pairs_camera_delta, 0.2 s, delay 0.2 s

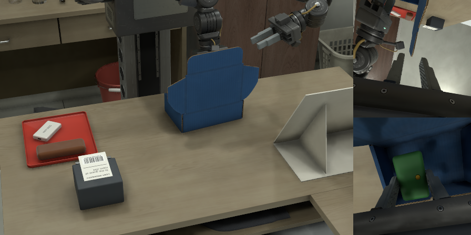R 119 -109 1874, 10 94 34, -92 22 -32, 51. L 249 -231 1755, -88 46 -14, 38 51 -77, 30. Base. Camera 1045, 0 -83 -55

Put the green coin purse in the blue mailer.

R: position x=+7 y=+52 z=+36 rotation rx=-0.1 ry=+0.1 rz=-0.2 grip=-3 | L: position x=-1 y=+0 z=-1 | base forward=+0 left=+0 turn_left=+0.0
